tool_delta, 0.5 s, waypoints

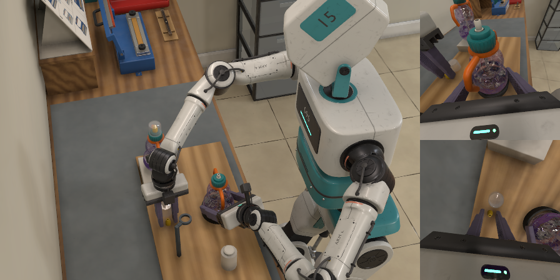R -146 1501 1188, 0 100 0, 93 0 36, 34. L 8 1480 1239, -47 53 71, 83 0 56, 94. Camera 1533, -1 70 72, 100 1 0

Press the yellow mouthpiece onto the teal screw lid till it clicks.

R500500504500501501466 L500500500500500500486
